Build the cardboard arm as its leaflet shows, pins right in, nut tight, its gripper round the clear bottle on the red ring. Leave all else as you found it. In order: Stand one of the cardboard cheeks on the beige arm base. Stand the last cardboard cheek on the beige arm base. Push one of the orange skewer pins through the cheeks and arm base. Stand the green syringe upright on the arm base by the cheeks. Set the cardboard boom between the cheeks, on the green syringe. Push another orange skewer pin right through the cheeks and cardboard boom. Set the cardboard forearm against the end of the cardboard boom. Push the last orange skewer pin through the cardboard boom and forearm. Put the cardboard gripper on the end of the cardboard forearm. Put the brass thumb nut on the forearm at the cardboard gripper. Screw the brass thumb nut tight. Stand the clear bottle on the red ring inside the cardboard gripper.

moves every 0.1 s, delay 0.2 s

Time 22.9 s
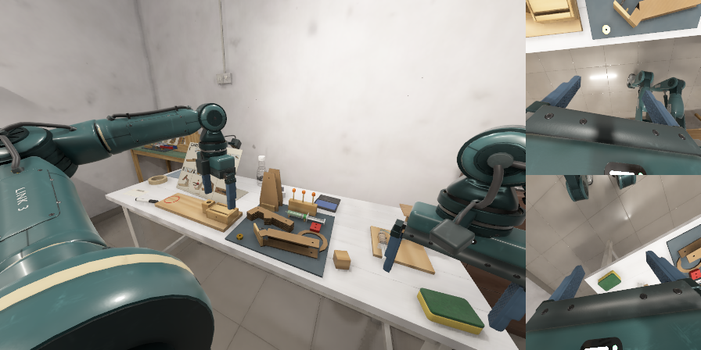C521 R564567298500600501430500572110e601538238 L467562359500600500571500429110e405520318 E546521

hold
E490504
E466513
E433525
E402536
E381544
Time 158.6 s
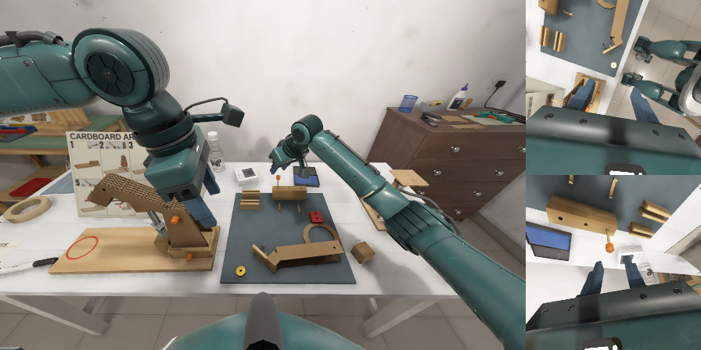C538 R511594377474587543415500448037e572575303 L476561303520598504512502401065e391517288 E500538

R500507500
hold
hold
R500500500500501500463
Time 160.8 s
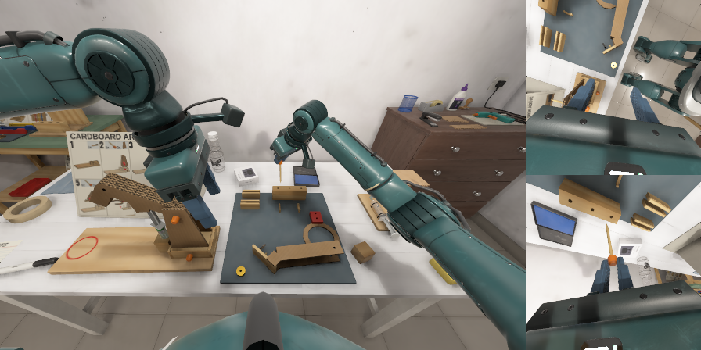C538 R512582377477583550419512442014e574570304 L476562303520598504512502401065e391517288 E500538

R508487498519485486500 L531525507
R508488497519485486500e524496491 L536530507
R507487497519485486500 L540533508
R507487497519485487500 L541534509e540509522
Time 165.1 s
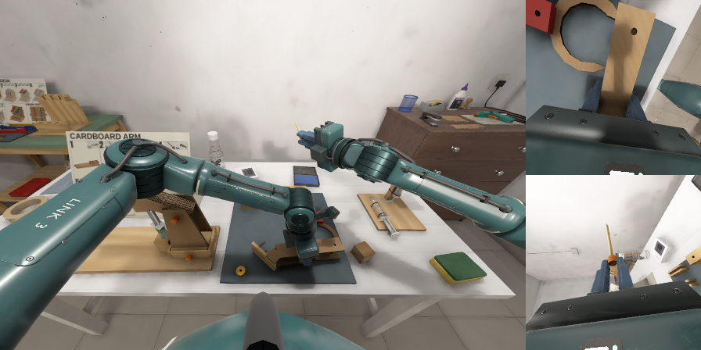C538 R525557369449514585526597500014e614562281 L528622313521598503512501401037e444544312 E500538

L477458522517493493500e468465495
L473456526520492492500e465466492
L472457526520491493500
L472457526521491493500
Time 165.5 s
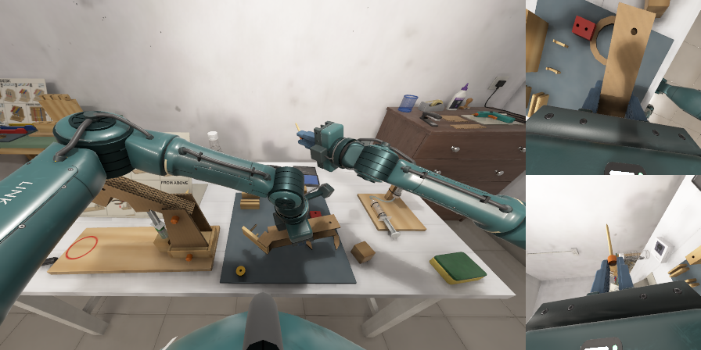C538 R525556369449514585526597500014e614562281 L521604320527594522520517403037e434531311 E500538

L472457526521491493500
L471455526521491492500
L470455526521492492500
L470455525521492493500e471490484
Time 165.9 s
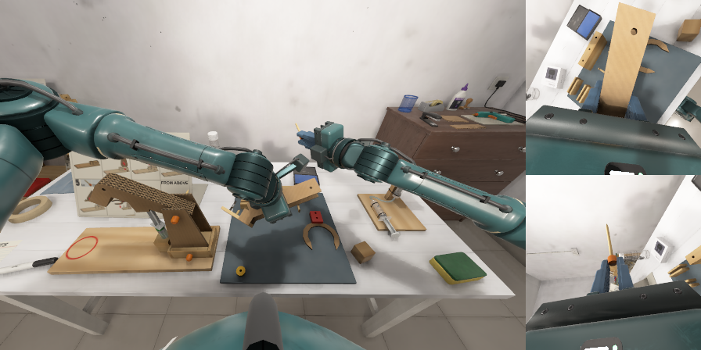C538 R525557369449514585526597500014e614562281 L508585331532578554535543417037e418522306 E500538

L470454525521491492500e473492484
L470455524520491492500
L470455524520491493500
L470455524521491493500
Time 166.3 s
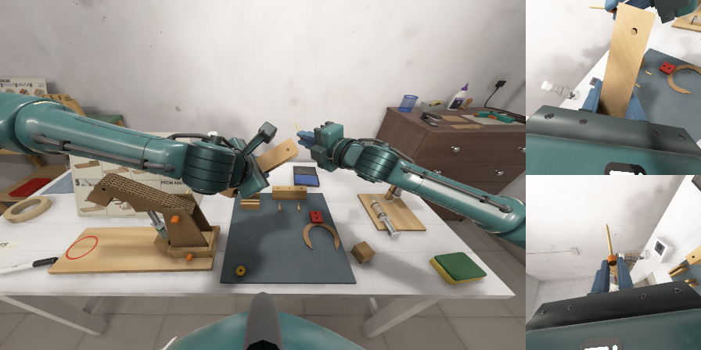C538 R525557369449514585526597500014e614562281 L495565342532553579551561439037e404518299 E500538

L469453523521491492500e480503487
L468454522521491492500e482501487
L469455521521491493500
L471458519519492493500
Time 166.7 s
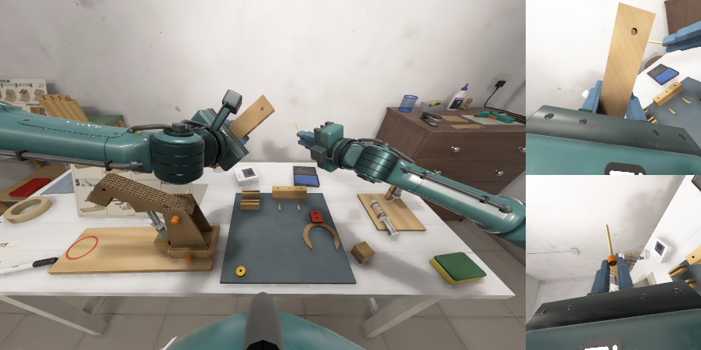C538 R525557369449514585526597500014e614562281 L482545353525522594565568467037e395519292 E500538

L475464516516494494500
L481473512513495496500
L488482508509496497500
L495491504504498498500e501498500
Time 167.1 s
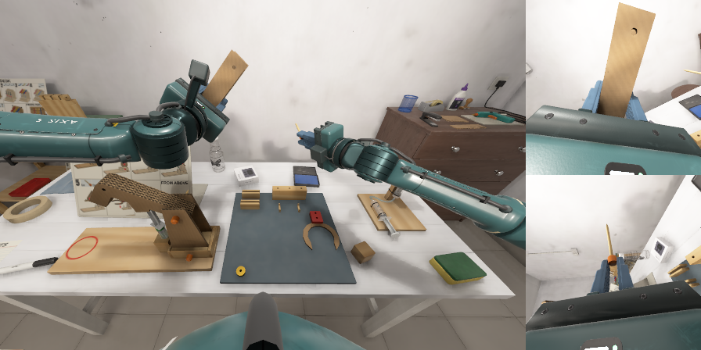C538 R525557369449514585526597500014e614562281 L470526361514492599575566494037e389521289 E500538

hold
hold
L500501500
hold
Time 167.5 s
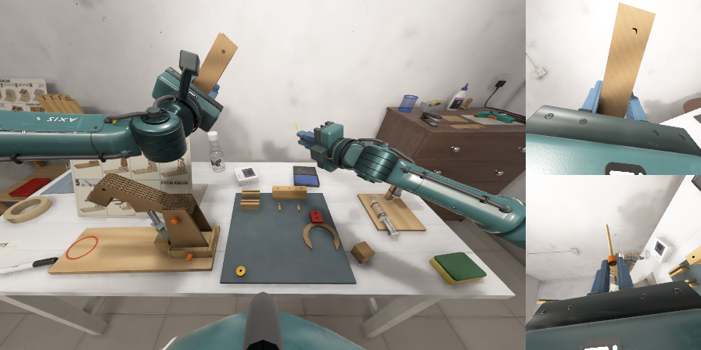C538 R525557369449514585526597500014e614562281 L466521364510484598577564502037e389521288 E500538

B498502500
B495506500
B492511500
B488515500
B485518500
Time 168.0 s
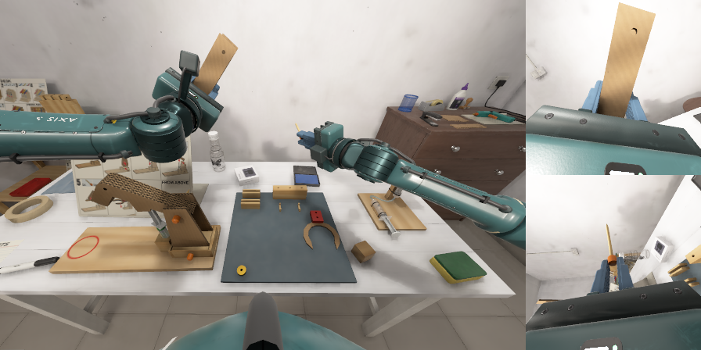C538 R524557369449514585526597500014e613562281 L466521364511484598577564502037e388521288 E500538

B482521500
B479525500
B476528500
B474531500
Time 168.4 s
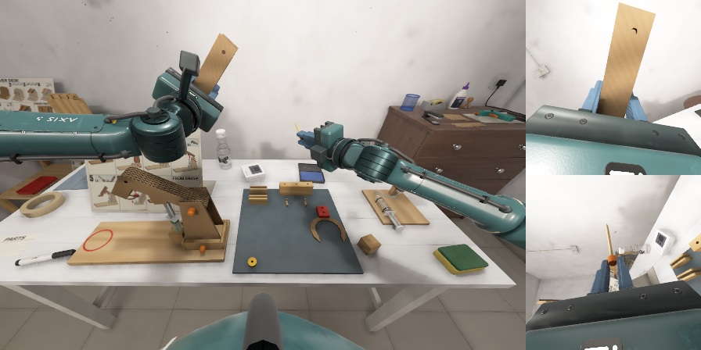C538 R524557369449514585526597500014e614562281 L466521364511484598577564502037e388521288 E500538

B472533500
B471534500
B470535501
B469537500
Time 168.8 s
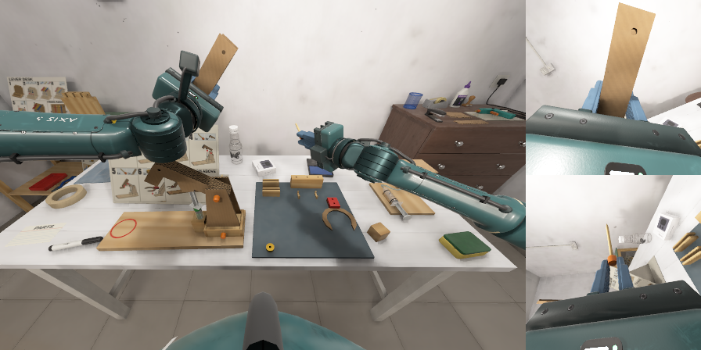C538 R525557369449514585526597500014e614562281 L466521364511484598577564502037e389521288 E500538

B469538500
B468538500
B469537500
B470536500
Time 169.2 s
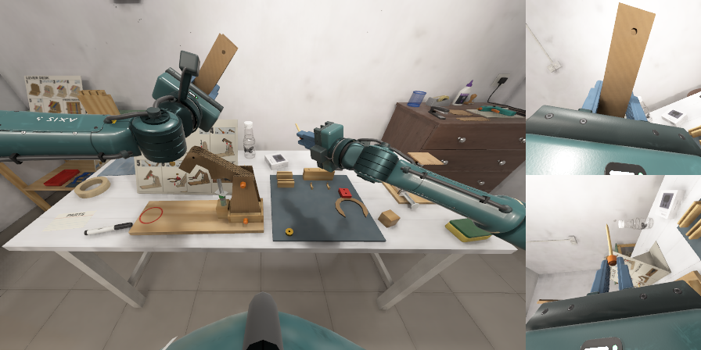C538 R525557369449514585526597500014e614562281 L466521364511484598577564502037e389521288 E500538

B471534500
B472533500
B474530500
B476528500
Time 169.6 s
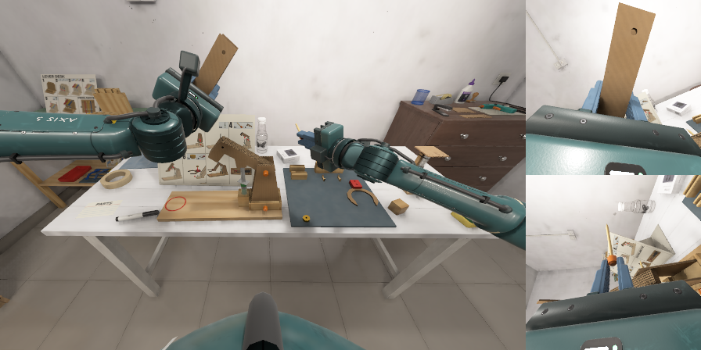C538 R525557369450514585526597500014e614562281 L466522364511484598577564502037e389521288 E500538

B479525500
B482522500
B485518500
B488514500
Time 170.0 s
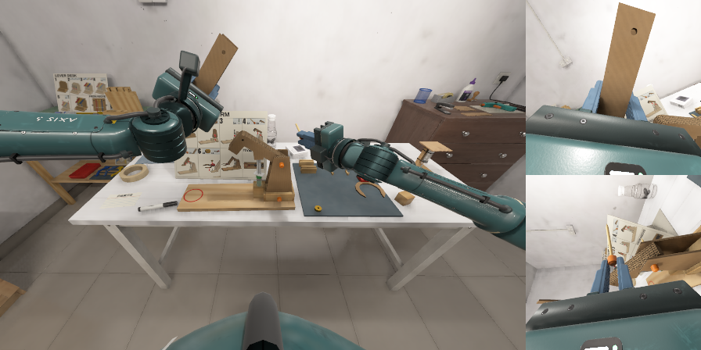C538 R525557369450514585526597500014e614562281 L466521364511484598577564502037e389521288 E500538

B492510500
B495506500
hold
hold
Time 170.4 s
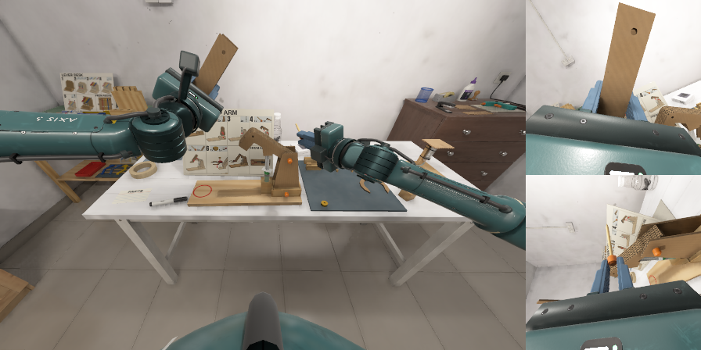C538 R525557369450514585526597500014e614562281 L466521364511484598577564502037e389521288 E500538

hold
hold
hold
R494501495 L500507503
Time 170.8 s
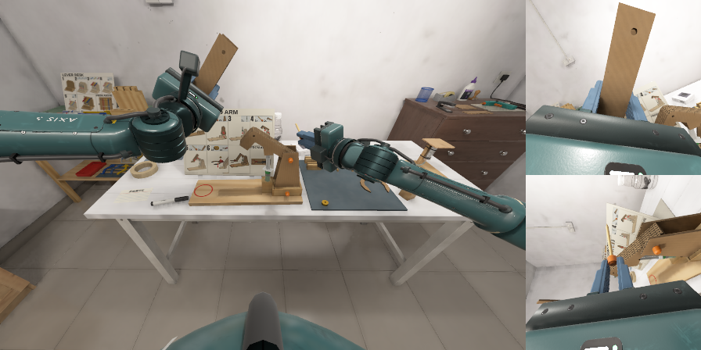C538 R524557369449514585526597500014e614562281 L466521364511484598577564502037e389521288 E500538

R487502490 L500515508
R479503485 L499523512
R472504480500499500500 L499530516500499500500
R467505475 L499537519e508517511
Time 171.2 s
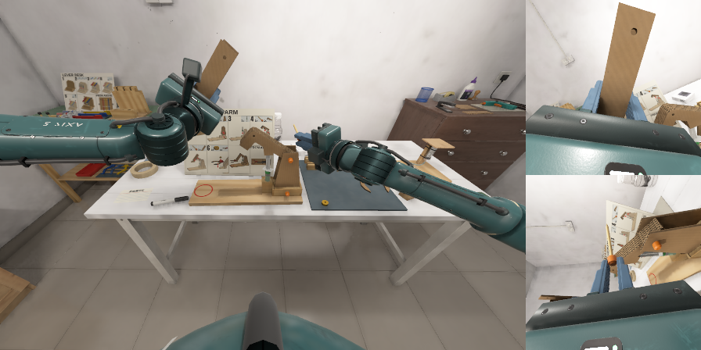C538 R522557367450514585526597500014e613563282 L466525365511484598577564502037e389523289 E500538

R462505472500499500500 L499542521500499500500e510518512
R461505472500498500500 L499543522e511520512
R462505472 L499543522500499500500e512521512
R466505476 L500544522500499501500
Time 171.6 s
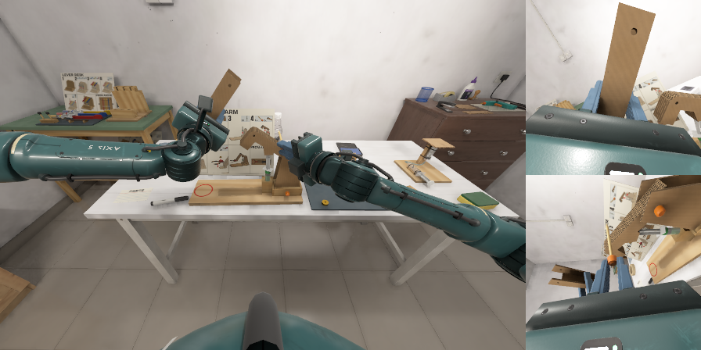C538 R508559356449514585526597500014e605569287 L466540373509484598577564503037e392531294 E500538

R471504482501499500500 L500542521
R482503495 L499538517
R492501506 L499532512500499500500e510516506
R498500507 L500524507e509510505
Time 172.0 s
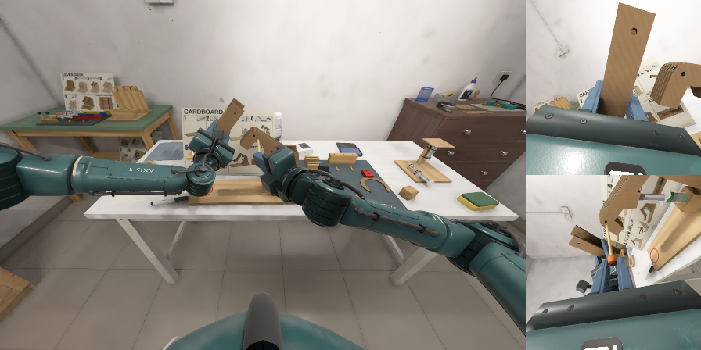C538 R493561346447513584526597501014e593576293 L466559383508484598576564504037e398541299 E500538

L500516503
L500509500
hold
hold
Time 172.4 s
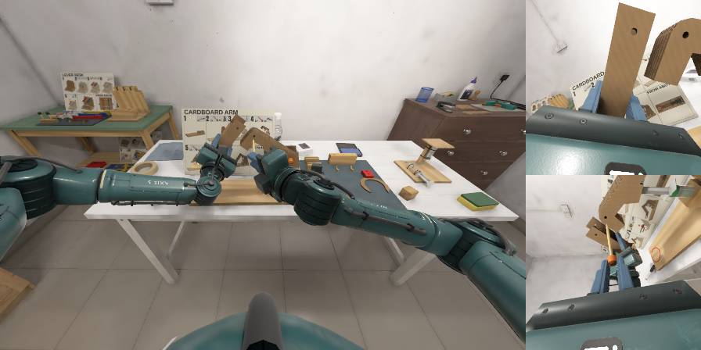C538 R491562348447513584526597501014e591576294 L466571387507484598576564505037e401547301 E500538

hold
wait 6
R501500500
hold
R500500500
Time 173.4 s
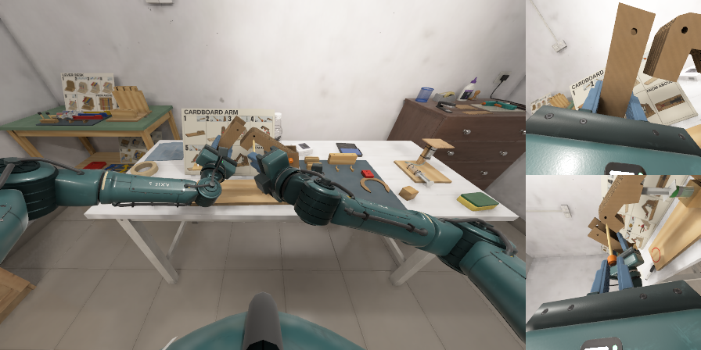C538 R491562348447513584526597501014e591576294 L466571387507484598576564505037e401548301 E500538

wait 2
L502500500498502500500
L505500501496505500500
L508500502495507500500
L510500502494509499500
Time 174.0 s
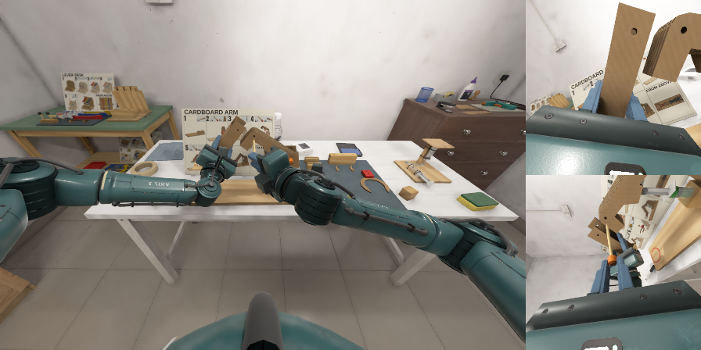C538 R491562348447513584526597501014e592576294 L466572387509485599576564503037e401547301 E500538

L509501501494508499500
L507501501495506500500
L507502501
L507503500
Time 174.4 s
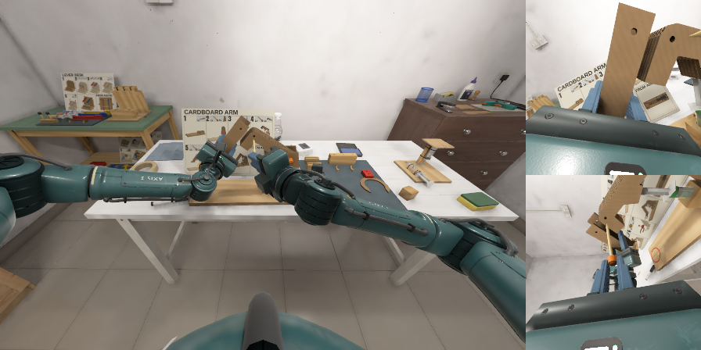C538 R491562348447513584526597501014e592576294 L470572387520493598577563489037e399545300 E500538

L505503497
L502500496e503498502
L501500496502498500500
L501500498504495500500
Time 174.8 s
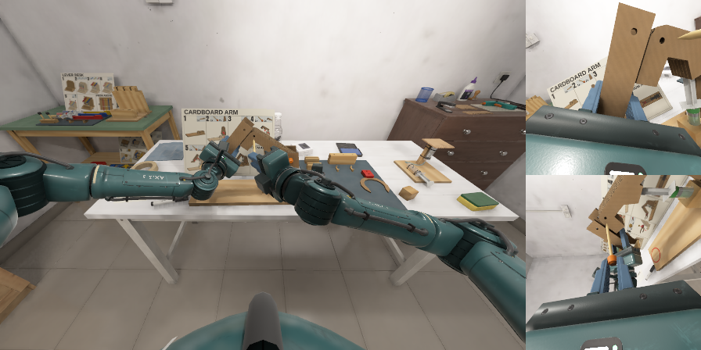C538 R491562348447513584526597501014e591576294 L473573387522496597576563485037e399545300 E500538

L501500499506493500500
L501500499507492500500
L503502499505494500500
L504504500503496500500
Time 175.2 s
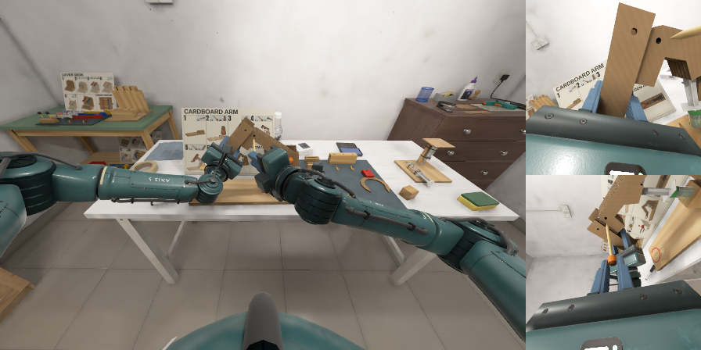C538 R491561348447513584526597501014e591576294 L473572386516490598577564494037e402546302 E500538

L507506501
L508507502
L509507501
L508507501
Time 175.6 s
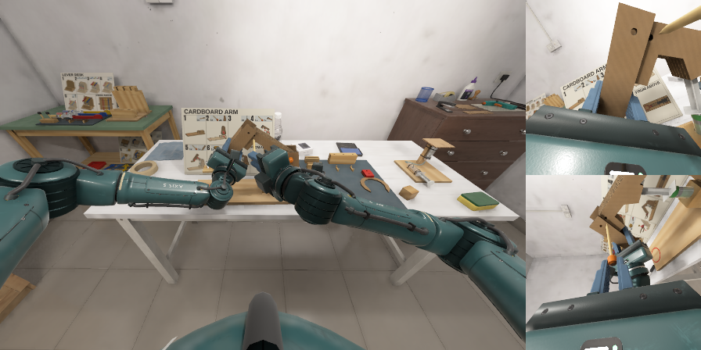C538 R491561348447513584526597501014e591576294 L475574386510485598577564502037e407550304 E500538

L505504500
L501501500
L500500500
hold
